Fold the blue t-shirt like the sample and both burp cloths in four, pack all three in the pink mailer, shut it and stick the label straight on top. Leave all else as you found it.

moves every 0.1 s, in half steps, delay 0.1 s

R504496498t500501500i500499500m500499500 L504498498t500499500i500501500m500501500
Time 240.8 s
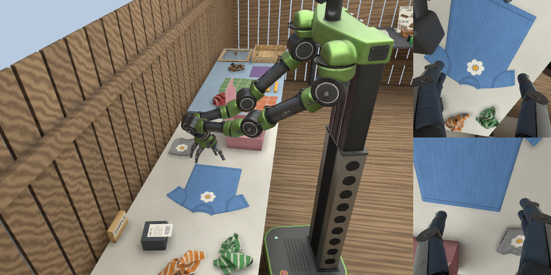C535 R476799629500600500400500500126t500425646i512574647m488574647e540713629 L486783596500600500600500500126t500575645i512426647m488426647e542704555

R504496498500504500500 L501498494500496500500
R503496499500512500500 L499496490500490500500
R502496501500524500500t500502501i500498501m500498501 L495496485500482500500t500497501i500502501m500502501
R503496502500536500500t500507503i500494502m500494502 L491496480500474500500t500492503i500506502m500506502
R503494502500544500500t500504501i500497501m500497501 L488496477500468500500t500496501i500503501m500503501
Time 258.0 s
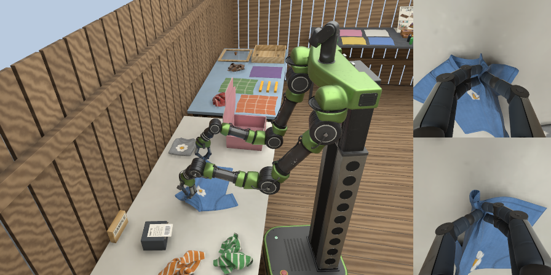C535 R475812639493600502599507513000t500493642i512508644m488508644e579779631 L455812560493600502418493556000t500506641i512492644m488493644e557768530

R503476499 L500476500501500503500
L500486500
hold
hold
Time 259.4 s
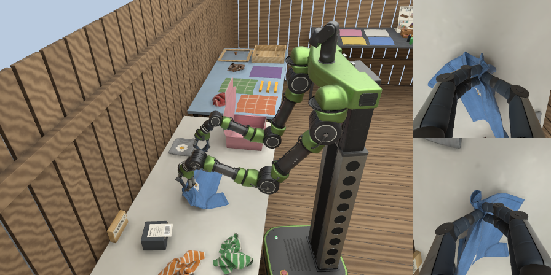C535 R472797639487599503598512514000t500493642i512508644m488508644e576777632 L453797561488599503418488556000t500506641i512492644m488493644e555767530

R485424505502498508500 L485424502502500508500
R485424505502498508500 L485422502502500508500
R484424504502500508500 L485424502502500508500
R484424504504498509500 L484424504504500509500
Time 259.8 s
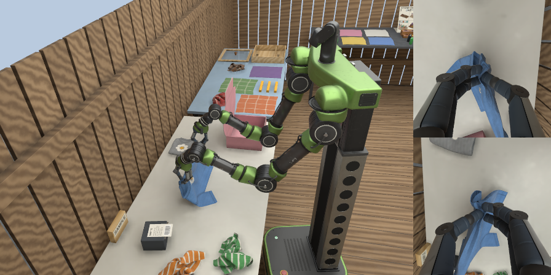C535 R470785640483598504597516515000t500493642i512508644m488508644e570775632 L450785561483598504419483556000t500506641i512492644m488493644e552764531

R484424504504498509500 L482426503504500509500
R482426506504498509500 L482426503502500508500
R482426506502498508500 L482424503502500508500
R480426506503498507500 L481426505502500508500
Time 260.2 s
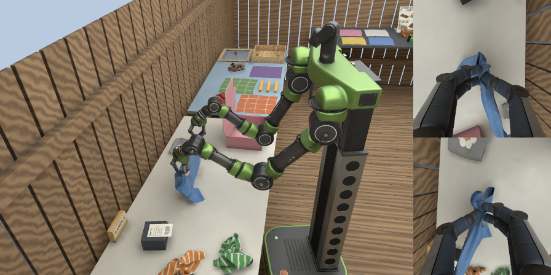C535 R466772641477597506596521517000t500493642i512508644m488508644e564773633 L446773562478597506420479556000t500506641i512492644m488493644e547761532

R480426506503498507500 L478426505502500508500
R478426505504498509500 L476426504504500509500
R478428505504496509500 L476428504502500508500
R481436505 L482438503502500508500
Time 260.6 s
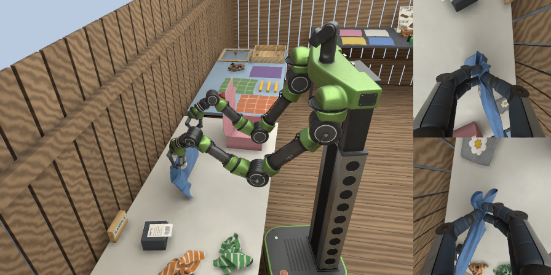C535 R462761642473596507595525518000t500493642i512508644m488508644e557769634 L442761563473596507421474555000t500506641i512492644m488493644e542756533

R485450505501498505500 L487452502
R493470503 L493470500
R497484501501500503500 L497484501
Lm500513494
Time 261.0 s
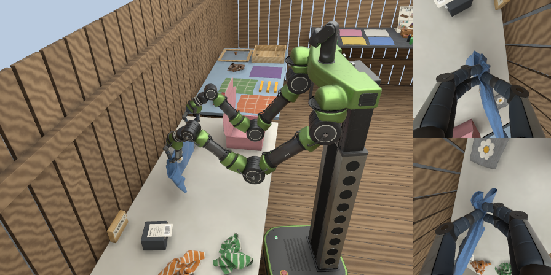C535 R460753643471595507594528520000t500493642i512508644m488508644e553766635 L440754564471595507422472555000t500506641i512492644m488493644e540754533

hold
R503498499
hold
hold
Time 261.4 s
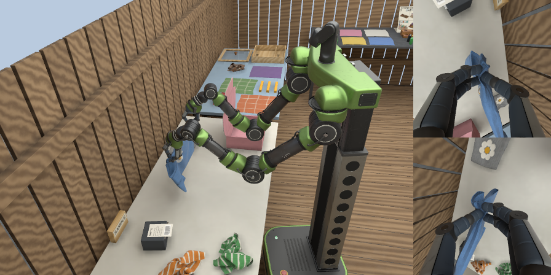C535 R459753643470595507594528520000t500493642i512508644m488508644e553766635 L439753564471595507422472555000t500506641i512492644m488493644e539753534

hold
hold
R505498499
hold
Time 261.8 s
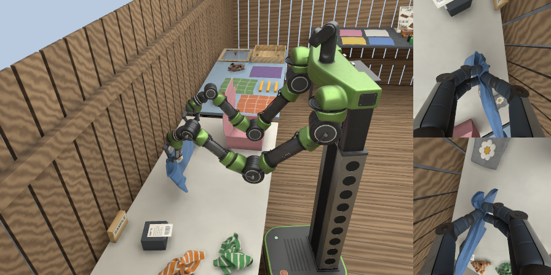C535 R459753643470595507594528520000t500493642i512508644m488508644e553766635 L439753564471595507422472555000t500506641i512492644m488493644e539753534

hold
hold
hold
hold
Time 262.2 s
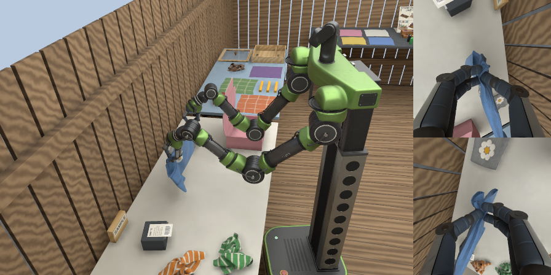C535 R460753643470595507594528520000t500493642i512508644m488508644e553766635 L439753564471595507422472555000t500506641i512492644m488493644e539753534

hold
hold
hold
hold
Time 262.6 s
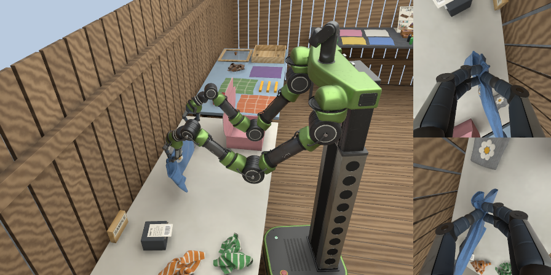C535 R460753643470595507594528520000t500493642i512508644m488508644e553766635 L439753564471595507422472555000t500506641i512492644m488493644e539753534

hold
hold
hold
hold
hold
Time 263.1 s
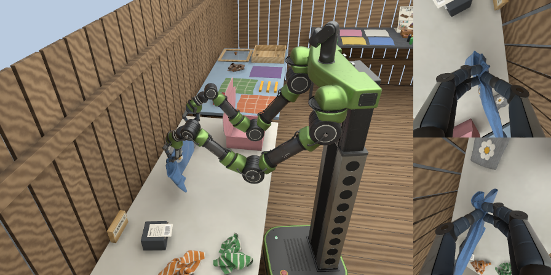C535 R460753643470595507594528520000t500493642i512508644m488508644e553766635 L439753564471595507422472555000t500506641i512492644m488493644e539753534

hold
hold
R509506496 L510506495
R519514495 L520514494
R533526492 L534526490
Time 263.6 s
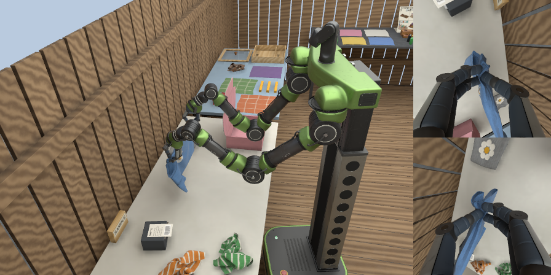C535 R461754643470595507594528520000t500493642i512508644m488508644e555767635 L440754563471595507422472555000t500506641i512492644m488493644e540754533

R542534488501500498500 L543536487
R549542485499500497500 L549542485
R552544484 L552546484501500498500
R552546484 L552546484499500497500
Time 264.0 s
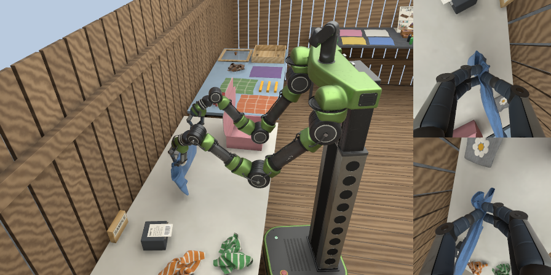C535 R467759641471595507594527520000t500493642i512508644m488508644e560770634 L446759562470595507422471555000t500506641i512492644m488493644e545759532

R550546486499500497500 L552546487
R550546486 L552546487499500497500
R552544487 L552546487
R553546486 L552546484
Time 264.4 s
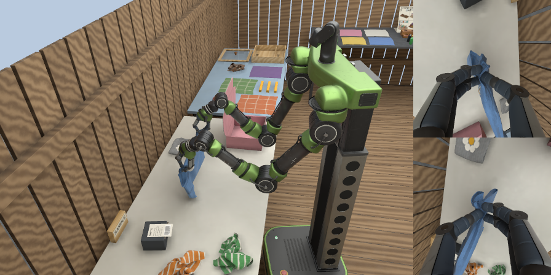C535 R476768639472596507595526520000t500493642i512508644m488508644e573776632 L456768560472596507421473555000t500506641i512492644m488493644e556767530

R553544486499500497500 L552546484499500497500
R552546484 L552546484
R552546484 L550544486
R550546486 L550546486499500497500
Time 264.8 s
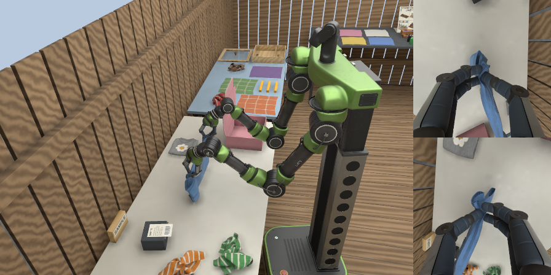C535 R484776637473596507595525520000t500493642i512508644m488508644e584780630 L464776557473596507421474555000t500506641i512492644m488493644e565773527

R552546487499500497500 L553546486
R552544487 L553546486
R552544487 L553546486499500497500
R553546486 L550544486
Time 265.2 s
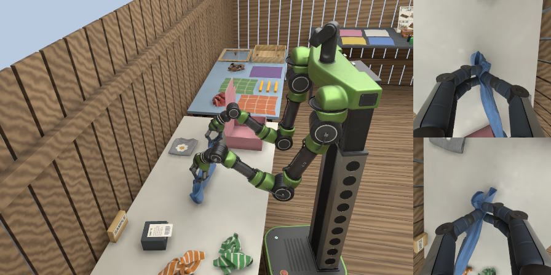C535 R493784635474596507595524520000t500493642i512508644m488508644e596782629 L472784555474596507421475555000t500506641i512492644m488493644e575777525

R553546486 L550546486
R552546484499498497500 L550544486
R550546486 L553546486499500497500
R550544486499498497500 L553544486
